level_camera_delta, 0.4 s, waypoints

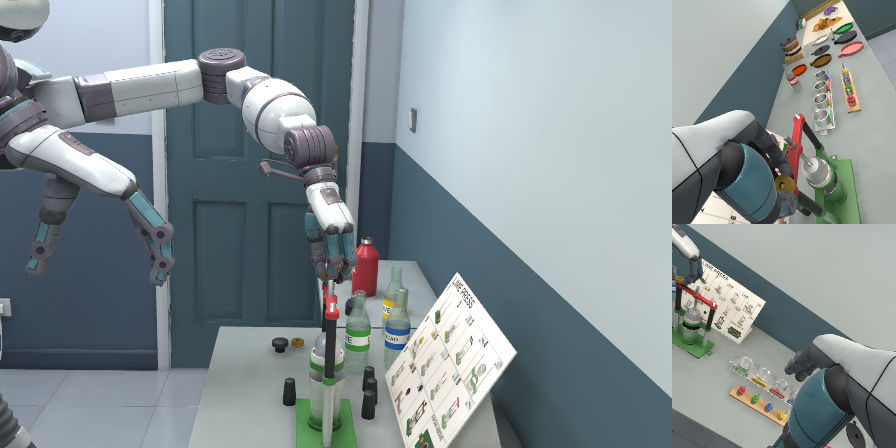R -270 257 762, 0 100 0, 100 0 6, 119, tips 21 -14 152, 30 130 154, 6 130 155. L 1 409 1221, 1 100 0, -54 0 84, 20, tips 21 -37 153, 30 -77 154, 6 -78 155. Base. Camera 702, 1 25 97, 100 -4 0

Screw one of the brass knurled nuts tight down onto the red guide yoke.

R500500499 L498500501500561501485t502486497i499506498m500504499 B500500500
